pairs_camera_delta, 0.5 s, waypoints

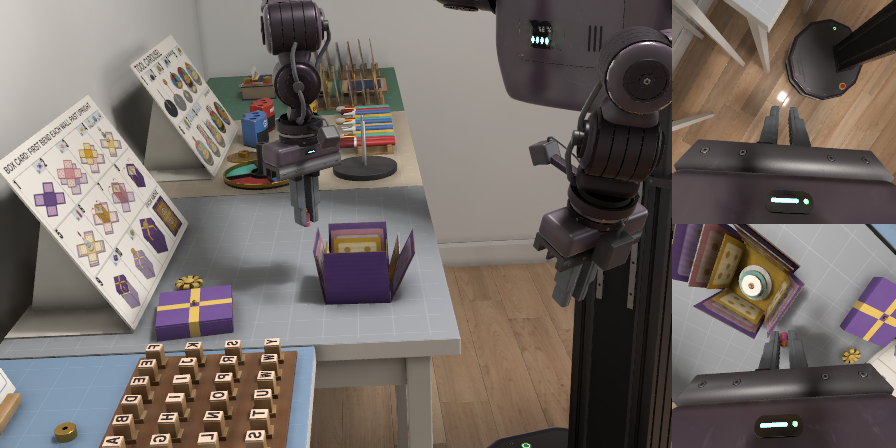R -46 -14 1256, 6 92 38, -81 26 -52, 11. L 270 77 941, -5 75 66, 88 -28 38, 12. Base. Camera 568, -6 -93 -37

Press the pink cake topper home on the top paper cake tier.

R: position x=+75 y=+7 z=-27 rotation rx=-0.1 ry=+0.1 rz=-0.3 grip=-11 | L: position x=+1 y=+1 z=+0 | base forward=+0 left=+0 turn_left=+0.0
